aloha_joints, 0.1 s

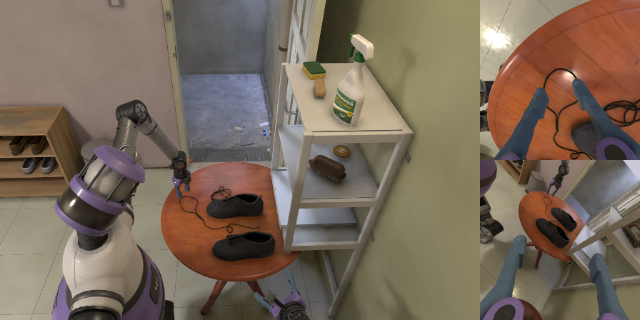R joints 60 30 -34 81 -68 89 -79, 535 -112 358, -16 89 -43, 87 33 36, 100. L joints -15 115 -44 107 -71 28 -42, 252 588 64, 0 0 -100, 65 76 0, 41. Torso joints 169. Camera 347 -615 1322, 11 74 -66, 99 -14 2
[-0.266, 2.009, -0.772, 1.874, -1.242, 0.488, -0.734, 0.41, 1.041, 0.525, -0.598, 1.418, -1.180, 1.548, -1.387, 1.00, 0.169]

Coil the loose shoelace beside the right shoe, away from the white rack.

[-0.364, 2.054, -0.706, 1.875, -1.169, 0.451, -0.324, 0.41, 1.039, 0.525, -0.598, 1.417, -1.180, 1.547, -1.389, 1.00, 0.170]
